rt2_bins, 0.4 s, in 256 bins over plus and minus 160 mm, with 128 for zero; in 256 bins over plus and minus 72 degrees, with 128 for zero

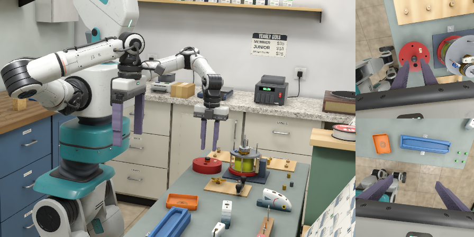R 320 -340 271, 0 0 -100, 0 -100 0, 128. L 406 243 93, 0 0 -100, 100 2 0, 34. Base. Camera 877 -1584 654, -31 92 -23, 94 33 5

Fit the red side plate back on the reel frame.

0 128 128 128 128 128 128 0 127 128 119 128 128 128 187 128 128 128
